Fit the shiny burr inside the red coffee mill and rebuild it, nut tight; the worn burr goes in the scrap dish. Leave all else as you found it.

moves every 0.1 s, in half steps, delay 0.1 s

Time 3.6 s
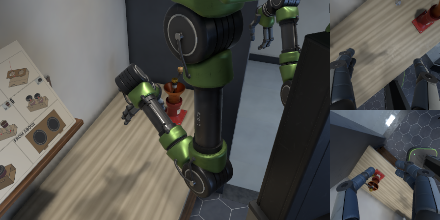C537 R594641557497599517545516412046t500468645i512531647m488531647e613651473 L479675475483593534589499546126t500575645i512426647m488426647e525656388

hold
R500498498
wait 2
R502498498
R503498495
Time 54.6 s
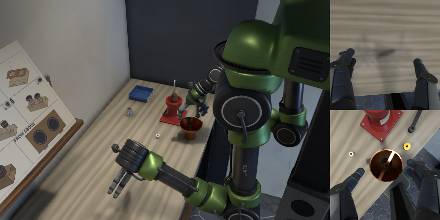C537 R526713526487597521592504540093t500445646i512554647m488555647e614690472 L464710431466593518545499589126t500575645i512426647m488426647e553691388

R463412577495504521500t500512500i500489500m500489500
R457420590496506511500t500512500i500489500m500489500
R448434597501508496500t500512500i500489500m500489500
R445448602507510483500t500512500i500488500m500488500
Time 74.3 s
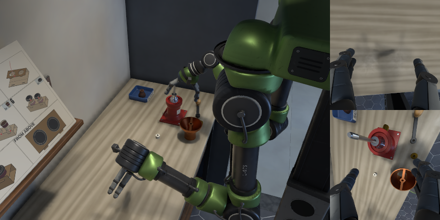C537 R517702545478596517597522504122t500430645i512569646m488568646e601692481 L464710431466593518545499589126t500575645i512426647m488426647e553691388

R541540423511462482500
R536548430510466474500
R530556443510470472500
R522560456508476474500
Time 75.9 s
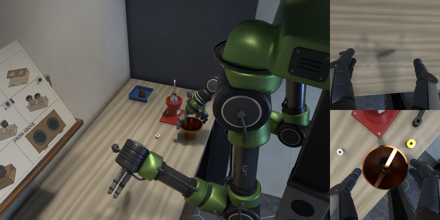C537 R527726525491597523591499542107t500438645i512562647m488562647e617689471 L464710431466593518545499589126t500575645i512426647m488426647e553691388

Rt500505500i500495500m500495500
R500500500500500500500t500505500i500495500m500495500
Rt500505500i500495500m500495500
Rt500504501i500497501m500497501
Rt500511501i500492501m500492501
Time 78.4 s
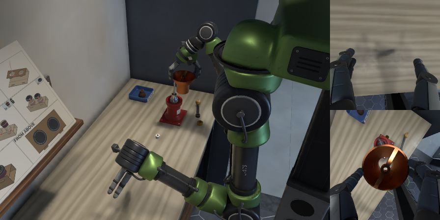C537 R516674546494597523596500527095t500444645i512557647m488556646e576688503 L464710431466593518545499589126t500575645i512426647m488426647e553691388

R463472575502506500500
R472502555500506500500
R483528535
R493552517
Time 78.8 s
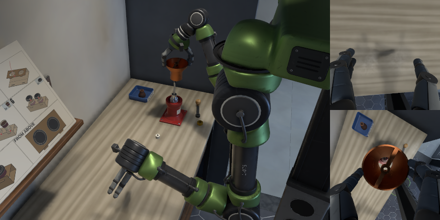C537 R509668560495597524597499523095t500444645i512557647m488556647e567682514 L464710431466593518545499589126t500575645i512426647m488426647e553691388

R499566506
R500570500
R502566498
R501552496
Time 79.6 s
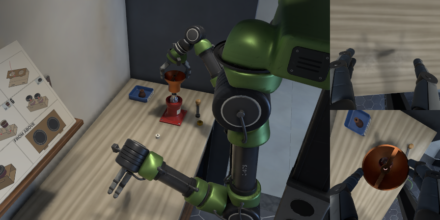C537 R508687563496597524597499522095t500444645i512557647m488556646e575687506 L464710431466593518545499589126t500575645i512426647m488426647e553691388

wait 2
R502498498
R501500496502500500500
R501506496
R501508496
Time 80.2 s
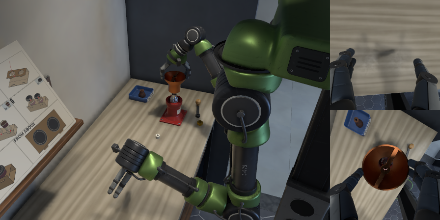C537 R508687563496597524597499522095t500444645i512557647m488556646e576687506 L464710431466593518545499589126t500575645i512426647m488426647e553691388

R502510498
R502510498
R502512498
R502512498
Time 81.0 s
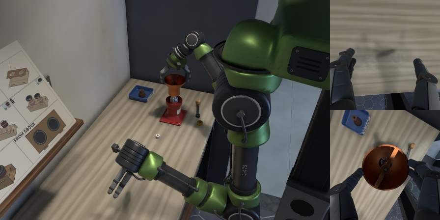C537 R508692562496597525597499522095t500444645i512557647m488556646e578688504 L464710431466593518545499589126t500575645i512426647m488426647e553691388

R502510498
R502512498
R502512498
R502512498
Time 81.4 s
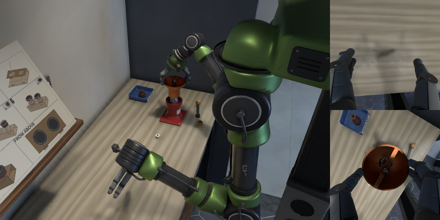C537 R508694562496597525597499522095t500444645i512557647m488556646e579688503 L464710431466593518545499589126t500575645i512426647m488426647e553691388

R502510498
R502510498
R502510498
R502510498
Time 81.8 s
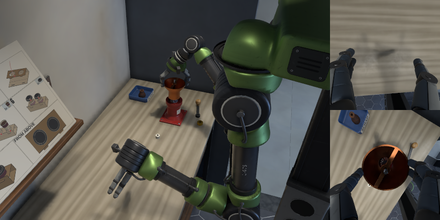C537 R508697562496597525597499522095t500444645i512557647m488556646e580689502 L464710431466593518545499589126t500575645i512426647m488426647e553691388

R502510500
R502510500
R502510498
R502512498
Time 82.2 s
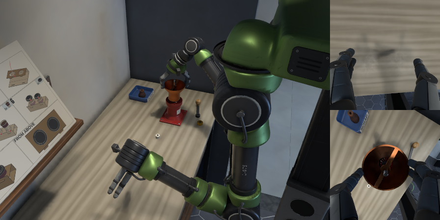C537 R508699563496597525597499522095t500444645i512557647m488557646e581689501 L464710431466593518545499589126t500575645i512426647m488426647e553691388

R502512498
R502510500
hold
hold
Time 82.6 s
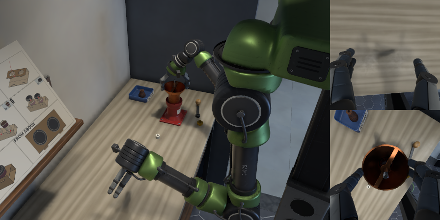C537 R508701562496597525597499522095t500444645i512557647m488556646e582689500 L464710431466593518545499589126t500575645i512426647m488426647e553691388

R502498498
hold
hold
R502500498t500509501i500492501m500492501
Rt500499500i500500501m500500501
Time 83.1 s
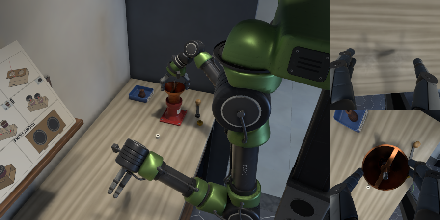C537 R508702562496597525597499522095t500444645i512557647m488556646e582689500 L464710431466593518545499589126t500575645i512426647m488426647e553691388

Rt500498500i500501500m500501500
Rt500497500i500502500m500502500
R502492500t500497500i500503500m500503500
R502484500t500492500i500508500m500508500
R502472500t500492500
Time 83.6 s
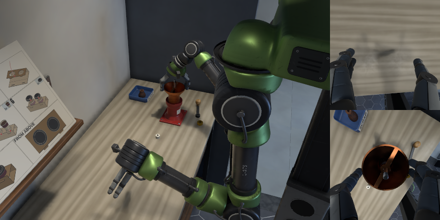C537 R508702562496597525597499522102t500441645i512559647m488559647e582689500 L464710431466593518545499589126t500575645i512426647m488426647e553691388

R502468498i500504500
R502470498
R502476498
hold
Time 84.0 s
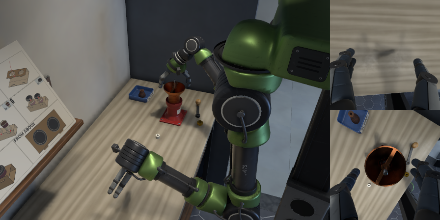C537 R508697562496597525597499522116t500433645i512566647m488566647e580689502 L464710431466593518545499589126t500575645i512426647m488426647e553691388

hold
hold
hold
R499484496t500509500i500492500m500492500
R496470490498498502500t500513500i500489500m500488500
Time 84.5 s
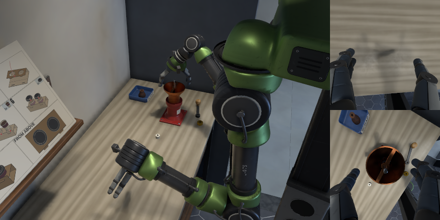C537 R508696562496597525597499522117t500433645i512566647m488566647e579689502 L464710431466593518545499589126t500575645i512426647m488426647e553691388

R490460473497494507500t500512500i500489500m500489500
R480460452496490511500t500512500i500489500m500489500
R470476426495486519500t500513500i500489500m500488500
R461496405494482525500t500512500i500489500m500488500
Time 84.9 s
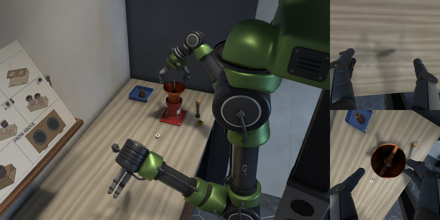C537 R506690559492597523597502525090t500447645i512553647m488553647e578688503 L464710431466593518545499589126t500575645i512426647m488426647e553691388

R457522395494478525500t500512500i500489500m500488500
R457542395495476523500t500512500i500488500m500488500
R459564403498476514500t500512500i500488500m500488500
R462580413501478504500t500505500i500488500m500489500
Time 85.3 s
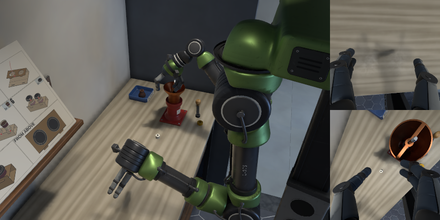C537 R498692542476595518592516536061t500462645i512540647m488539647e584691495 L464710431466593518545499589126t500575645i512426647m488426647e553691388

R467592428498480490500t500505500i500495500m500495500
R472596440497480478500t500501500i500499500m500499500
R477594455491482469500t500506499i500497499m500497499
R483590466489484465500t500502500i500497500m500498500
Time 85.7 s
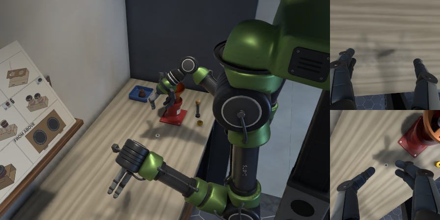C537 R491707528477596515587513548045t500469645i512531647m488530647e588691490 L464710431466593518545499589126t500575645i512426647m488426647e553691388

R486588476489488465500t500506499i500495499m500495499
R491584483489488467500t500499500i500499500m500499500
R494574489490490475500
R499560494493492483500
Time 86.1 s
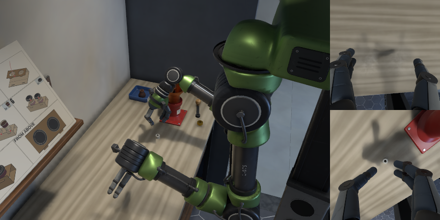C537 R489724523497600507584499555037t500473645i512527646m488527646e580690493 L464710431466593518545499589126t500575645i512426647m488426647e553691388

R499544496
R502530498499498496500
R502516500
R502506500
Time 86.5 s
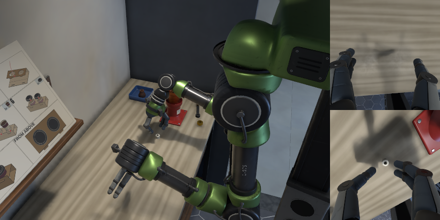C537 R488733522505600504582494558040t500471645i512528646m488527646e577689494 L464710431466593518545499589126t500575645i512426647m488426647e553691388

hold
hold
R502514500t500503500i500496500m500496500
R500530500t500504500i500495500
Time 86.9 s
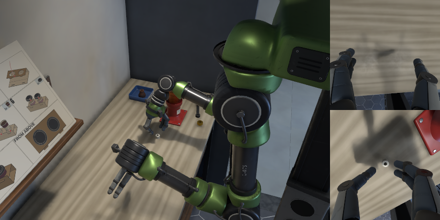C537 R488734522505600504581494558040t500471645i512528646m488527646e577689494 L464710431466593518545499589126t500575645i512426647m488426647e553691388

R500540500m500496500
R500536500t500504500i500495500m500496500
R502528500t500504500i500495500m500496500
R502518500m500496500
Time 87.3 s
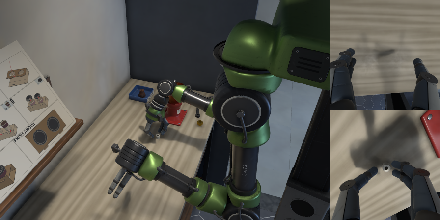C537 R488740522505600504581494558029t500476645i512522646m488522646e578689494 L464710431466593518545499589126t500575645i512426647m488426647e553691388

Rt500504500i500495500m500496500
Ri500496500m500496500
Rt500504500i500496500m500496500
Rt500504500i500495500m500496500
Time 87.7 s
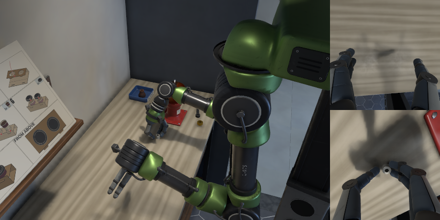C537 R488742522505600504581494558020t500480645i512517646m488518646e578689494 L464710431466593518545499589126t500575645i512426647m488426647e553691388

Rm500496500
Rt500504500i500495500m500496500
Ri500495500m500496500
Rt500499500i500495500m500500501
Rt500504498i500497498m500497498
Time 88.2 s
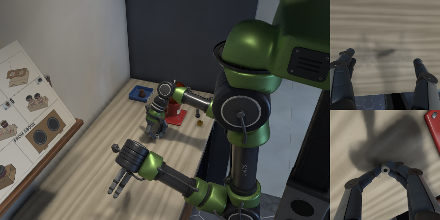C537 R488742522505600504581494558012t500484645i512512647m488514647e578689494 L464710431466593518545499589126t500575645i512426647m488426647e553691388

R502498498t500510496i500494497m500492497
R502484498t500511496m500493497
R502466500498502500500
R505438503498508500500i500493497m500493498
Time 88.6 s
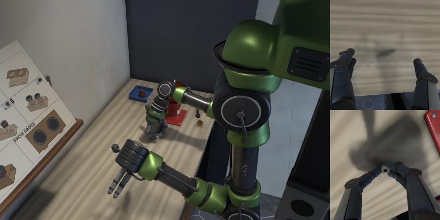C537 R488741522505600504581494558010t500485644i512511646m488513646e578689494 L464710431466593518545499589126t500575645i512426647m488426647e553691388

R505416507500514500500
R508394515500522500500i500492497m500492497
R512382524500528498500
R518378536500534498500t500510497
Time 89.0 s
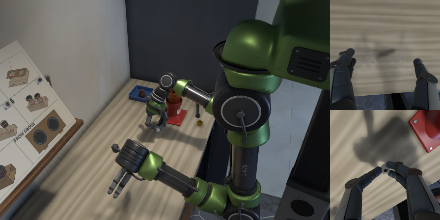C537 R489728523505600503585494552010t500485644i512511646m488513646e577689494 L464710431466593518545499589126t500575645i512426647m488426647e553691388

R523378545500536498500t500511495i500491496m500491496
R529384556502538498500t500513495i500490496m500490496
R533390566502540498500
R538398573502542498500t500512495
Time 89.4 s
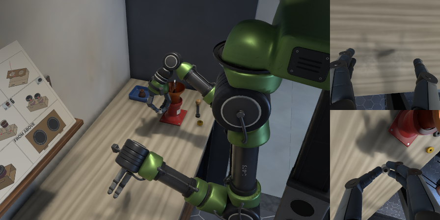C537 R492707531506600502594494533009t500486644i512511646m488513646e574688498 L464710431466593518545499589126t500575645i512426647m488426647e553691388

R539406581502540498500
R544414588501538496500
R545426592501536496500
R544442590500530498500
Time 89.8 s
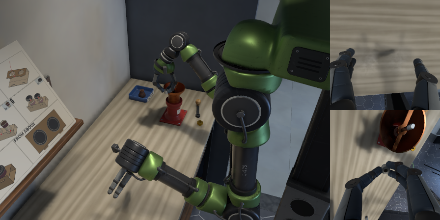C537 R499690545507600501599493509009t500486644i512511646m488513646e568685506 L464710431466593518545499589126t500575645i512426647m488426647e553691388

R541458583502524498500
R535480567502518498500
R526500551502512498500
R517514530
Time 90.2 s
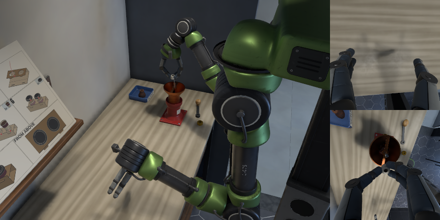C537 R506682560509600499599491492009t500486644i512511646m488513646e566682514 L464710431466593518545499589126t500575645i512426647m488426647e553691388

R508520513500504500500
hold
hold
R502500498502500500500
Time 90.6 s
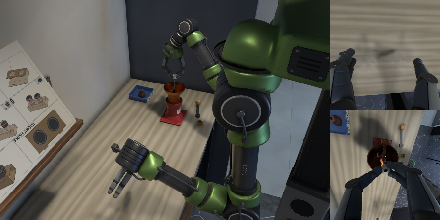C537 R508685564509600499599491489009t500486644i512511646m488513646e568682515 L464710431466593518545499589126t500575645i512426647m488426647e553691388

R502500498
hold
hold
R500502500
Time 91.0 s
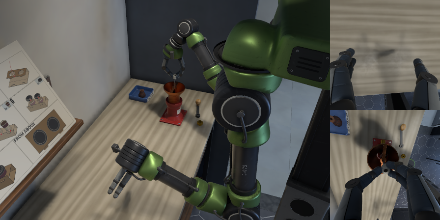C537 R508685564509600500599491489009t500486644i512511646m488513646e568682514 L464710431466593518545499589126t500575645i512426647m488426647e553691388

R500504500
R500508500
R502510498
R502512498
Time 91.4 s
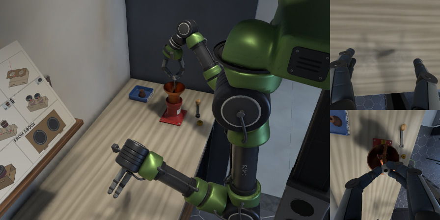C537 R508687564509600500599491489009t500486644i512511646m488513646e568682514 L464710431466593518545499589126t500575645i512426647m488426647e553691388

R502512498
R502512500
R502512500
R502510500
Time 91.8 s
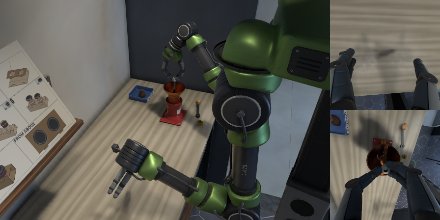C537 R508689564509600500599491489009t500486644i512511646m488513646e569683513 L464710431466593518545499589126t500575645i512426647m488426647e553691388

R502510498i500489495
R502510498
R502512498
R502512500
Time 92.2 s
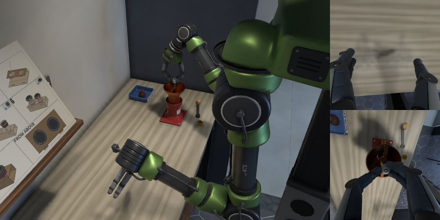C537 R508691564509600500599491489009t500486644i512510646m488513646e570684512 L464710431466593518545499589126t500575645i512426647m488426647e553691388

R502512500
R502512500
R502512498
R502512498
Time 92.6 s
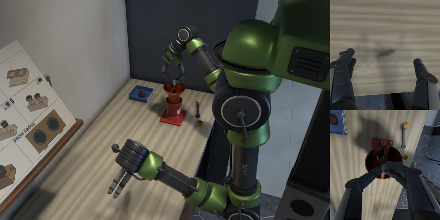C537 R508693564509600500599491489009t500486644i512510646m488513646e571684511 L464710431466593518545499589126t500575645i512426647m488426647e553691388

R502512498
R502510500
R502510500
R502510500
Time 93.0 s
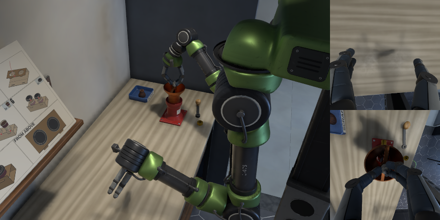C537 R508696564509600500599491489009t500486644i512510646m488513646e572685511 L464710431466593518545499589126t500575645i512426647m488426647e553691388

R502510498
R502508498
hold
hold
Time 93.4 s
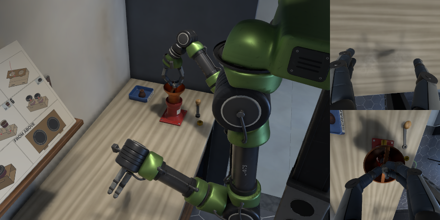C537 R508697564509600500599491489009t500486644i512510646m488513646e572685510 L464710431466593518545499589126t500575645i512426647m488426647e553691388

hold
Rt500509497i500492497m500492497
R502500500t500503499i500497499m500497499
Rt500499500i500501500m500501500
R502498500t500498500i500502500m500502500
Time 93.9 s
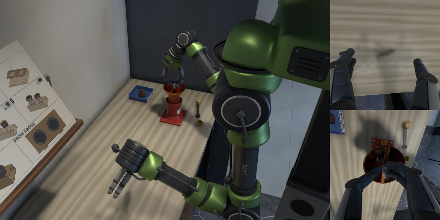C537 R508698564509600500599491489010t500485645i512511646m488513646e572685510 L464710431466593518545499589126t500575645i512426647m488426647e553691388

R502484498t500497500i500503500m500503500
R502466498t500496500i500504500m500504500
R502450500t500487500i500515500m500513500
R507446503500500502500t500487500i500517500m500515500
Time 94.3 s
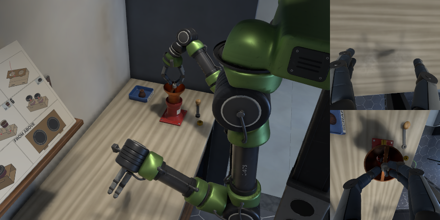C537 R508694564509600500599491489018t500481645i512515646m488517646e572685510 L464710431466593518545499589126t500575645i512426647m488426647e553691388

R522458513503498506500
R540476524510498511500t500495500
R556498534517496520500t500498501
R567514538525496529500
